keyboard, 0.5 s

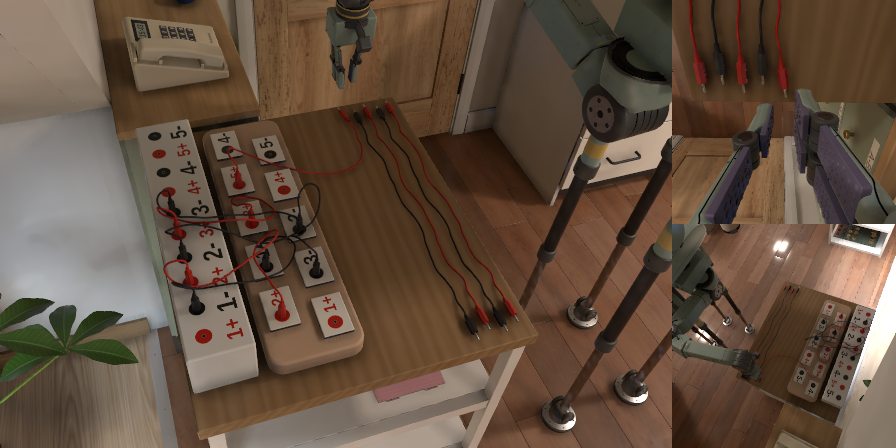R 50 812 1127, -3 100 6, -95 -1 -33, 18. Base. Camera 920, 3 75 66, 100 -4 0

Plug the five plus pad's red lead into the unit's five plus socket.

> d6 f64 s16 k1 q5 l1
